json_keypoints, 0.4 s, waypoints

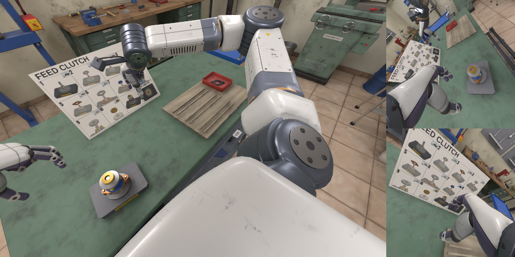R 578 -268 194, 0 0 -100, 98 -19 0, 69, tips 15 5 124, 24 89 126, 6 89 125, -10 40 66, -22 39 60. L 451 86 204, 1 0 -100, -29 96 0, 70, tips 15 -4 124, 24 -89 125, 6 -89 126, -10 -40 66, -21 -39 59. Base. Camera 99 -57 548, 41 -47 -78, -75 -66 0
{"right": {"points": [577.2, -268.0, 313.6, 534.1, -259.6, 193.4, 621.3, -276.1, 193.8], "thumb": [15.1, 4.9, 124.5], "index": [23.6, 88.6, 125.5], "middle": [5.9, 88.8, 125.4], "ring": [-10.0, 40.5, 66.1], "little": [-21.5, 38.7, 59.8]}, "left": {"points": [450.7, 85.5, 323.6, 438.4, 128.6, 203.5, 464.2, 42.6, 203.6], "thumb": [15.1, -4.3, 124.1], "index": [24.1, -88.9, 125.2], "middle": [6.4, -89.2, 125.5], "ring": [-9.6, -40.0, 65.9], "little": [-21.4, -39.0, 59.2]}, "base": [0.0, 0.0, 0.000]}

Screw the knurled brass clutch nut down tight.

{"right": {"points": [577.3, -268.1, 313.3, 533.9, -259.7, 193.2, 621.6, -276.3, 193.5], "thumb": [15.1, 4.2, 124.5], "index": [23.6, 89.5, 125.5], "middle": [5.9, 89.7, 125.4], "ring": [-10.0, 40.5, 66.2], "little": [-21.0, 38.7, 59.3]}, "left": {"points": [471.8, 120.7, 325.2, 446.7, 157.2, 205.1, 496.5, 82.7, 205.4], "thumb": [15.2, -4.3, 124.1], "index": [24.1, -89.1, 125.2], "middle": [6.3, -89.0, 125.5], "ring": [-9.6, -40.3, 65.2], "little": [-20.8, -38.7, 58.6]}, "base": [0.0, 0.1, 0.000]}
